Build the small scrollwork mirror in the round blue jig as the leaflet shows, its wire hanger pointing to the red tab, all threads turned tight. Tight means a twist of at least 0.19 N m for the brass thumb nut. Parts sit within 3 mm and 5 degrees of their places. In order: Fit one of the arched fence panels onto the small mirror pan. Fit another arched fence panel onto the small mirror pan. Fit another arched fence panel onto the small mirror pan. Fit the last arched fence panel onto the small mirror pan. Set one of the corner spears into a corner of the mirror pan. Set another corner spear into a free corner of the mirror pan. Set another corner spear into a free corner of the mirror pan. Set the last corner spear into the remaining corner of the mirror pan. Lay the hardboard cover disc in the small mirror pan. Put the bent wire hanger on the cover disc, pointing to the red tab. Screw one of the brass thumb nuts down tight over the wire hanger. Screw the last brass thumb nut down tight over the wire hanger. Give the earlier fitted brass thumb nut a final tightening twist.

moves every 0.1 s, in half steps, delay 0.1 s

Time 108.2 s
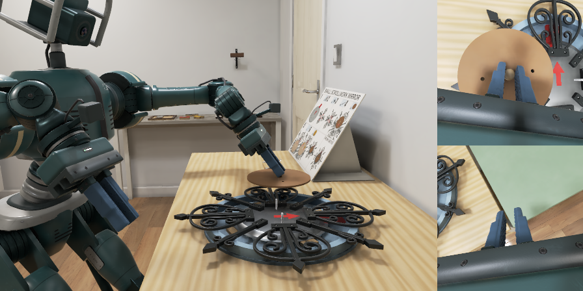C512 R456554367560577476463500407015e348517361 L533567462557581482470500404016e501521544

B509477470
B507483478
B504491488
hold
hold
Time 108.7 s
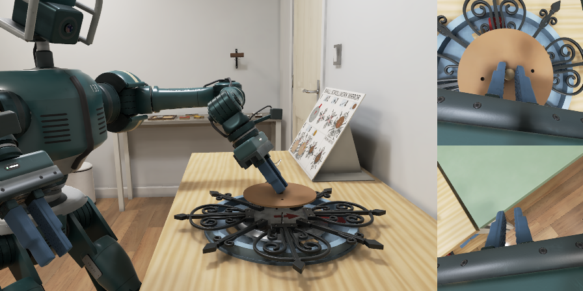C512 R444554351557577472455501411015e338518356 L529566439555581478462500407016e504521527

hold
hold
hold
hold
L500514500
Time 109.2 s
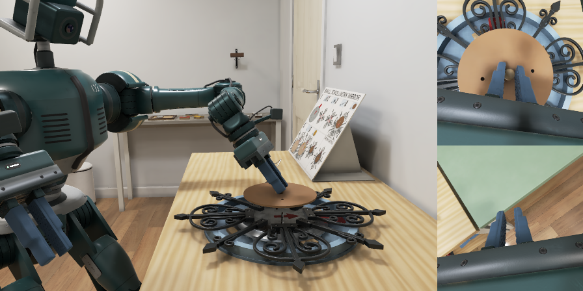C512 R444554352557577471455500411015e339517356 L529567440555581478462500407016e504521527

L500528498
L500532498
L498528500
L498522500
L500520500
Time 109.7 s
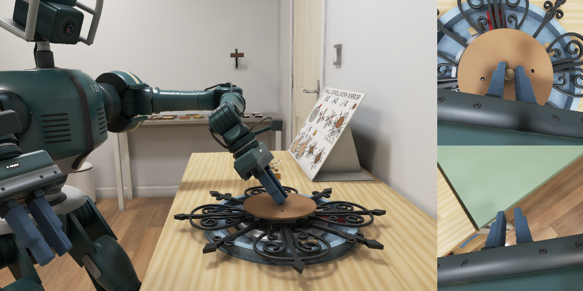C512 R444554352557577471455500411015e339517356 L529574440555581478462500407016e504524527

L500518500
L500516500
hold
L500504500
hold
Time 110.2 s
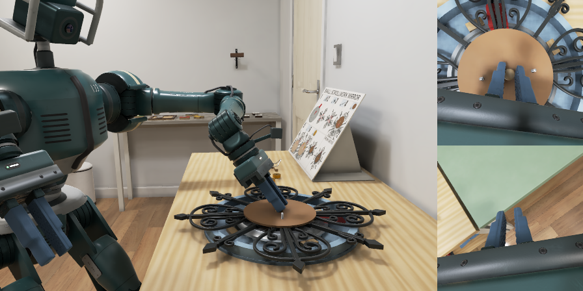C512 R444554352557577471455500411015e339517356 L529577440555580478462500407016e504526527

hold
L500502500500500500512
hold
hold
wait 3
L500474500
